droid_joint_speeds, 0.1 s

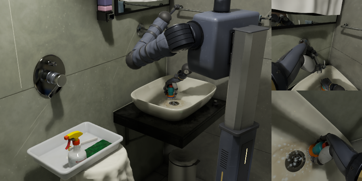R joints 35 34 -60 71 34 -36 26, 588 -213 774, 0 0 -100, 96 28 0, 50, tips 14 14 124, 21 79 125, 4 79 125, -13 73 122, -27 75 109. L joints 58 6 -53 103 20 -74 80, 574 -138 1213, 22 -64 -74, -97 -3 -26, 20, tips 15 -23 124, 16 -72 126, 6 -43 74, -10 -40 66, -22 -39 59. Torso joints 811. Base. Camera -911 1148 1622, 75 -54 -38, -58 -81 0

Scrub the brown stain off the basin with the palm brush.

[-0.02, -0.25, 0.00, 0.09, -0.40, -0.23, 0.34, 0.64, 0.000, 0.000, 0.000, 0.000, 0.000, 0.000, 0.000, 0.000, 0.000, 0.000, 0.000, 0.000, 0.000, 0.000, 0.000, 0.01, 0.00, 0.01, -0.01, 0.01, -0.01, 0.00, 0.80, 0.000, 0.000, 0.000, 0.000, 0.000, 0.000, 0.000, 0.000, 0.000, 0.000, 0.000, 0.000, 0.000, 0.000, 0.000, -0.007, 0.000, 0.000, 0.00]
